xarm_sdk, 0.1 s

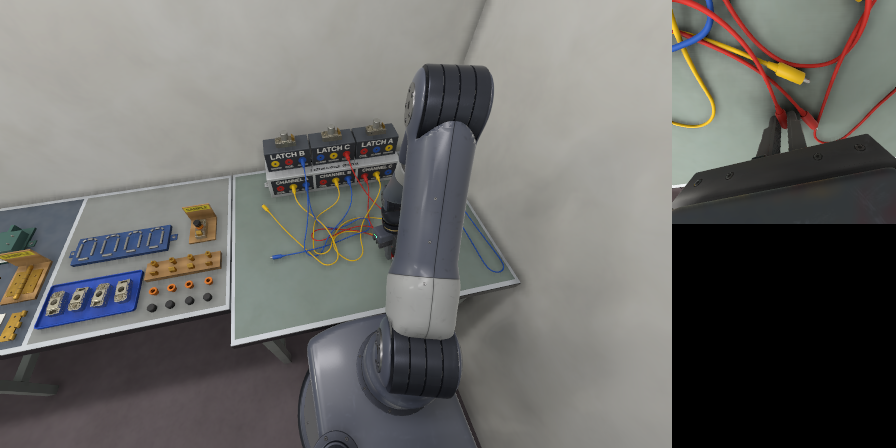R 372 -113 14, -21 -3 -98, 16 -99 0, 12. Base. Camera 11 139 753, 56 -12 -82, -20 -98 0
arm.set_servo_cartesian([372.3, -113.4, 13.9, 180.0, 12.3, 9.1])
arm.set_gripper_position(95)
base.move(0.0, 0.0, 0.0)

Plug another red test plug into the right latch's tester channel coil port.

arm.set_servo_cartesian([372.6, -114.7, 12.6, 179.9, 12.2, 9.1])
arm.set_gripper_position(2)
base.move(0.1, 0.0, 0.0)
